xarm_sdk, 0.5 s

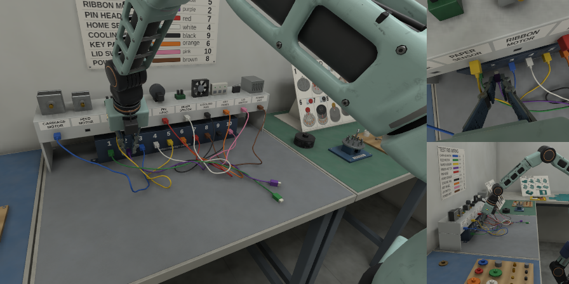R 737 22 865, 41 -10 -91, -22 -98 0, 15. Base. Camera 86 258 1263, 66 -58 -49, -63 -77 6
arm.set_servo_cartesian([737.4, 21.9, 865.0, 179.9, -25.1, -12.8])
arm.set_gripper_position(90)
base.move(0.0, 0.0, 0.0)

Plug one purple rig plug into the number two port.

arm.set_servo_cartesian([744.0, 21.4, 862.7, 179.9, -25.1, -12.8])
arm.set_gripper_position(0)
base.move(-0.1, 0.0, 0.0)
